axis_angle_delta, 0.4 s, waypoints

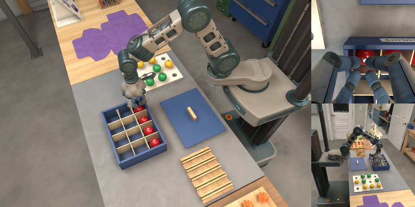R 602 -102 101, 0 0 -100, 65 76 0, 19, tips 0 -19 157, 19 0 157, 0 19 158, -19 0 157. Base. Camera 662 509 931, -14 -56 -82, -94 33 -7

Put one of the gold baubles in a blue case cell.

position: -0.6 -16.3 1.9; rotation: 0.28 0.86 -0.43 0.3; gripper: 1.9; thumb: 0.0 0.0 0.0; index: 0.1 0.0 0.1; middle: 0.0 0.0 0.0; ring: 0.0 0.0 0.0
base: 0.0 0.0 0.0
